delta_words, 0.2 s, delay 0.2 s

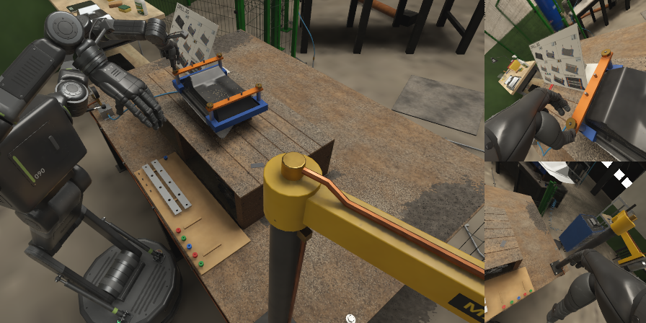R -273 451 595, 0 100 0, 94 0 -33, 96, tips 15 -12 123, 21 106 124, 4 106 125, -13 107 122, -28 104 102. L -332 676 1244, 0 100 0, -2 0 -100, 35, tips 15 -22 124, 24 -72 126, 6 -71 125, -10 -40 66, -21 -39 59. Base. Camera 1090, -4 73 69, 100 5 0

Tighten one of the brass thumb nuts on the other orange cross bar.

R right 0 tipaway 0 L left 4 down 19 near 1 ccw 3 open 1t501501501i500500500m500500500r500500500 B500500500
